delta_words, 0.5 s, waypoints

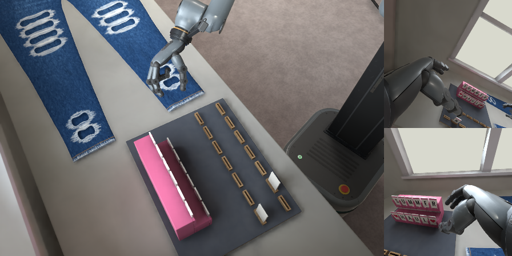R -87 744 568, 15 73 -66, -93 -12 -34, 50, tips 17 13 124, 27 80 124, 6 80 124, -13 40 66. L 392 548 209, -78 47 42, 48 0 88, 96, tips 17 13 122, 29 -106 124, 6 -107 125, -18 -107 121. Camera 946, -3 86 51, 100 4 0

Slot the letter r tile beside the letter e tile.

done
